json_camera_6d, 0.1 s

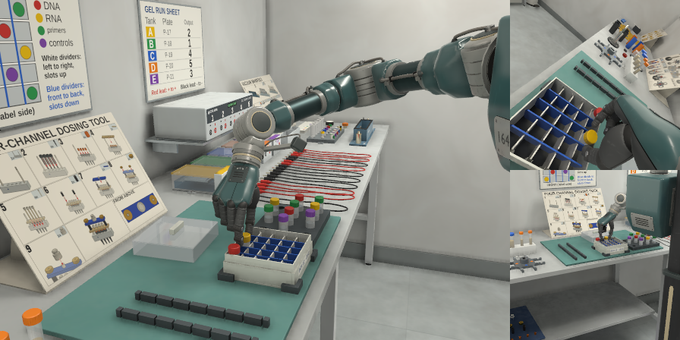R -21 128 864, 2 95 30, -35 29 -89, 20, tips 15 22 124, 15 70 125, 7 45 69, -10 40 61, -22 40 55. Camera 439, -2 -96 -28
{"arm": {"position": [-0.021, 0.128, 0.864], "rotation": [0.937, 0.088, -0.338, -0.349, 0.288, -0.892], "gripper": 0.020, "thumb": [0.015, 0.022, 0.124], "index": [0.015, 0.070, 0.125], "middle": [0.007, 0.045, 0.069], "ring": [-0.010, 0.040, 0.061], "little": [-0.022, 0.040, 0.055]}}

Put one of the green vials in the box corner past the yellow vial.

{"arm": {"position": [-0.020, 0.106, 0.861], "rotation": [0.937, 0.088, -0.338, -0.349, 0.288, -0.892], "gripper": 0.026, "thumb": [0.015, 0.019, 0.124], "index": [0.015, 0.075, 0.125], "middle": [0.007, 0.045, 0.071], "ring": [-0.010, 0.040, 0.063], "little": [-0.022, 0.040, 0.059]}}
